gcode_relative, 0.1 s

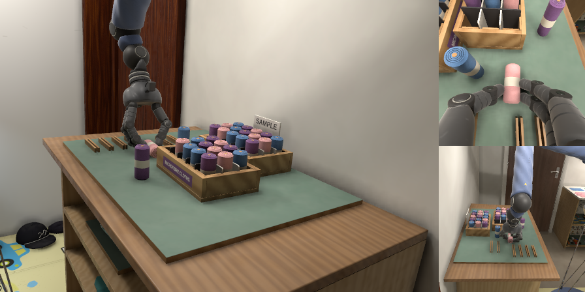R 591 103 42, 12 -49 -86, -97 -24 0, 28, tips 0 -26 176, 15 23 178, -15 26 178. Base. Camera 479 -918 339, 29 92 -28, 96 -28 8

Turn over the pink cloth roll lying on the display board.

G91 G1 X0.0 Y0.0 Z0.0 A0.0 B0.0 C0.0 S11.6
M100 (thumb) 0.0 1.2 -0.3
M100 (index) 0.0 -1.6 -0.4
M100 (middle) 0.0 -1.3 -0.3
